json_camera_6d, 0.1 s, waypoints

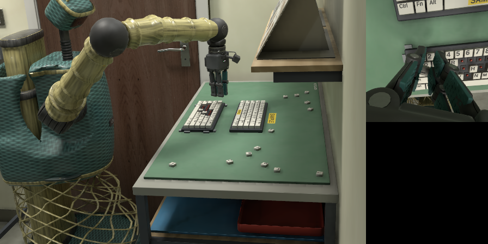R 137 -117 1892, 7 94 33, -57 31 -76, 16. Base. Camera 600, -7 -94 -33
{"arm": {"position": [0.137, -0.117, 1.892], "rotation": [0.816, 0.135, -0.562, -0.574, 0.313, -0.757], "gripper": 0.016}, "base": [0.000, 0.000, 0.000]}

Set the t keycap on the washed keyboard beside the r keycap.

{"arm": {"position": [0.127, -0.107, 1.864], "rotation": [0.519, 0.245, -0.819, -0.852, 0.226, -0.473], "gripper": 0.010}, "base": [0.000, 0.000, 0.000]}
